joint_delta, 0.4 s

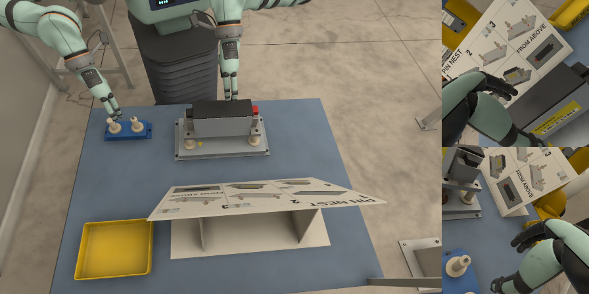R joints 55 101 -41 131 94 -67 66, 443 -308 157, 0 0 -100, 99 16 0, 52, tips 13 7 105, 18 71 106, 3 71 105. L joints 96 36 -60 97 95 -106 98, 533 -16 206, -1 1 -100, -97 24 1, 70, tips 13 1 105, 18 -81 106, 3 -83 105. Torso joints 227. Base. Camera 926 -226 677, -43 22 -87, 42 91 3

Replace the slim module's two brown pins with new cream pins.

R568301461487449375557483t500506500i500492500m500491500 L441451512431402595359503t500503500i500499500m500501500 B500500500
